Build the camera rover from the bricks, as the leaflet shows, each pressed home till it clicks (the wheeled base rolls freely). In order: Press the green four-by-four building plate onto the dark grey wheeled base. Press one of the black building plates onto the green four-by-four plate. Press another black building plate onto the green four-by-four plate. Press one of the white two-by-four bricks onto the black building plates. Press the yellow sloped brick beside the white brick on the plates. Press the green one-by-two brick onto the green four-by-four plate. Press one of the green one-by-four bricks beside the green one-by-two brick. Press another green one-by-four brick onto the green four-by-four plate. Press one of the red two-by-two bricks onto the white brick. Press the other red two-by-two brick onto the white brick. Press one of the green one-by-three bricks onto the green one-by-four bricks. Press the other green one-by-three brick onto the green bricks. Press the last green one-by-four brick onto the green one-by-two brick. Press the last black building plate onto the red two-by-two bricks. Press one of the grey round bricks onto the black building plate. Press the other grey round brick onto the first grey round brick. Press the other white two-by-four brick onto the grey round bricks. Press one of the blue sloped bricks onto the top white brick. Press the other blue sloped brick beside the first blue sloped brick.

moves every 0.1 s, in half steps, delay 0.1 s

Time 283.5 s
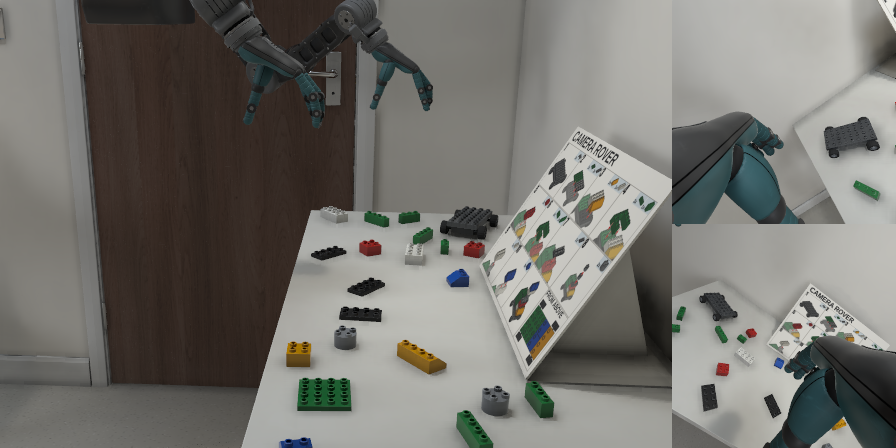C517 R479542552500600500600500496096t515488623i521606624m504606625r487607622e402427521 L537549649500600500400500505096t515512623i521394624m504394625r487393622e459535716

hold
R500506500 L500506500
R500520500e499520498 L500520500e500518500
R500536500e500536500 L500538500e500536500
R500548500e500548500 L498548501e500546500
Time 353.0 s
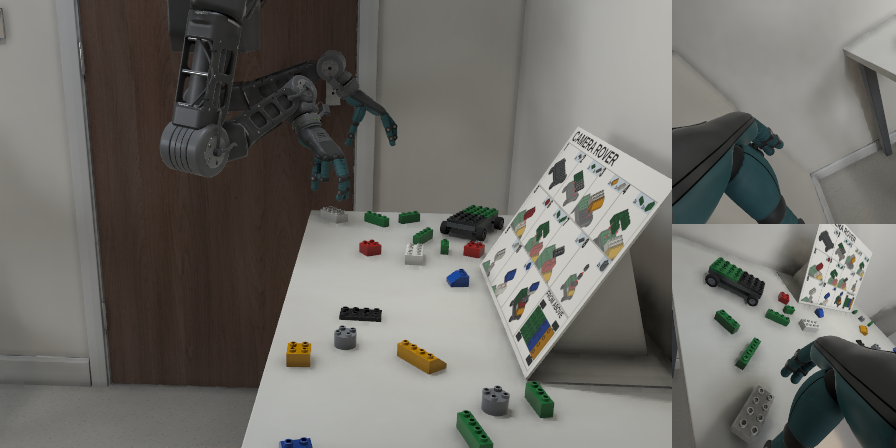C517 R498594632500600501562500421084t515497625i524596626m506597626r490540566e436560575 L524581715500600500400500494096t515512623i521394624m504394625r487393622e414556728

hold
R506512500500502500500t500502500i500499500m500499500e489500511
R511524502500504500500t500513501i500494501m500494500r500500498e479498523
R514532503500506500500t500505501i500498501m500497500r500500499e486500525
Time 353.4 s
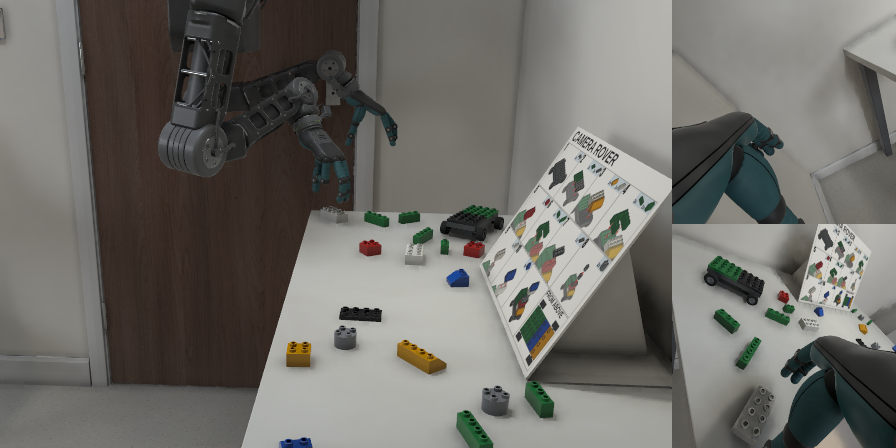C517 R499595632500600500561500420082t515499625i524596626m506596626r490540566e435560576 L524581715500600500400500494096t515512623i521394624m504394625r487393622e414556728

R516536503500506500500t500515500i500492500m500492499r500500498
R513536501t500494499i500501499m500502500r500500501
R506534500
R500528500
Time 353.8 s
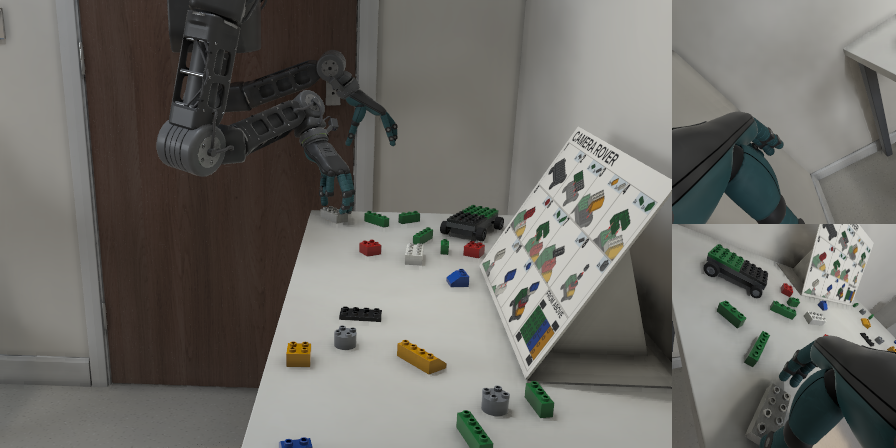C517 R502603633500600500558500419070t515506625i524591626m506592625r490540565e433561580 L524581715500600500400500494096t515512623i521394624m504394625r487393622e413556728

R498520501i500502500
R500510500
hold
hold
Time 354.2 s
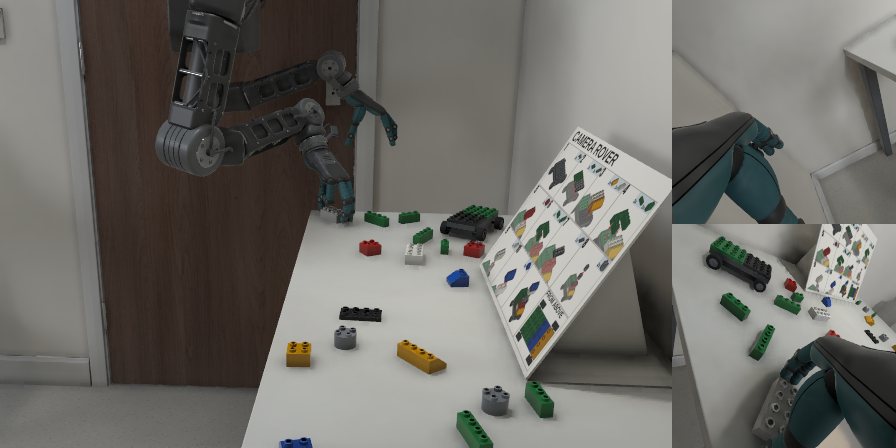C517 R502606633500600500558500419080t515500624i524594626m506594626r490540566e433561580 L524581715500600500400500494096t515512623i521394624m504394625r487393622e414556728

hold
Rt500505500i500496500m500496500
hold
Rt500505500i500496500m500495500
Rt500505500i500496500m500495500
Rt500505500i500496500m500495500
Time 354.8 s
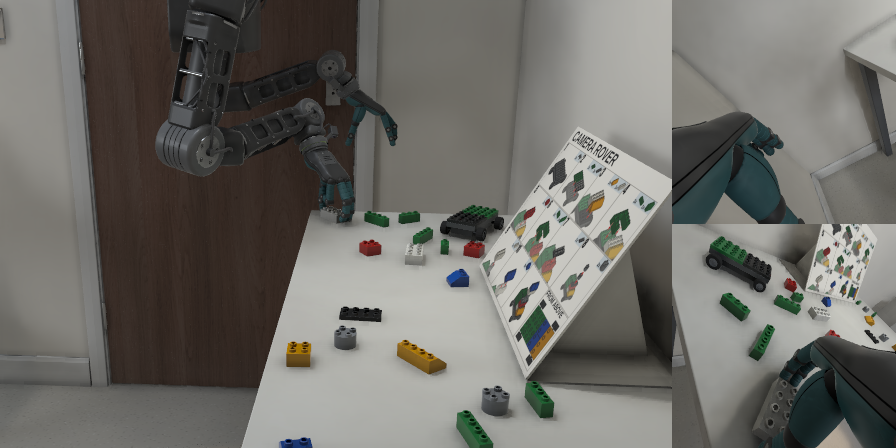C517 R502606633500600500558500419071t515504624i524590626m506590626r490540566e433561580 L524581715500600500400500494096t515512623i521394624m504394625r487393622e414556728

Rt500504500i500496500m500495500
Rt500504500i500496500m500495500
Rt500504500i500496500m500495500
Rt500499500i500495500m500500499
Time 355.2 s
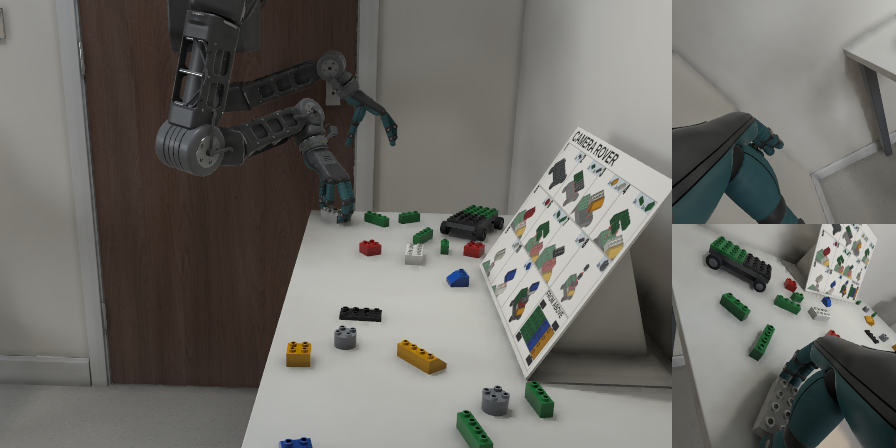C517 R502606633500600500558500419062t515508624i524585626m506585626r490540566e433561580 L524581715500600500400500494096t515512623i521394624m504394625r487393622e414556728

R500498500t500503500i500499500m500499499
R500484500t500505500m500498500r500500498
R500462500t500506500r500500497
R519446495500498500500m500497500
